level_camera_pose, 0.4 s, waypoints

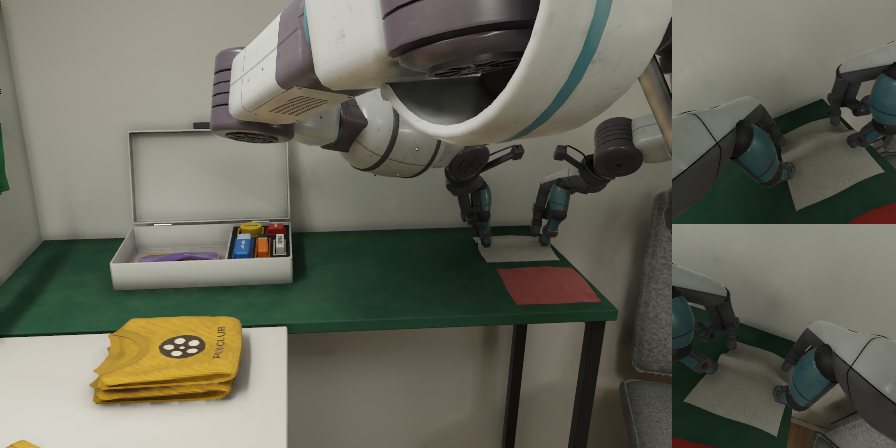R 425 489 1267, -27 96 -2, -3 1 100, 15, tips 22 33 153, 23 84 154, 9 54 86. L 300 487 1261, 28 96 -1, 3 -2 -100, 18, tips 21 -32 153, 22 -86 155, 9 -54 90. Base. Camera 519, 0 35 94, 100 1 0
R606622567473596498497501600015t500500500i500500500m500500500 L575622565528596499503498400018t500500500i500500500m500500500 B500500500

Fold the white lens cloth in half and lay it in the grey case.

R606622567473596498497501600018t500498500i500501500m499500505 L575622565528596499503498400019t500501500i500501499m499499503
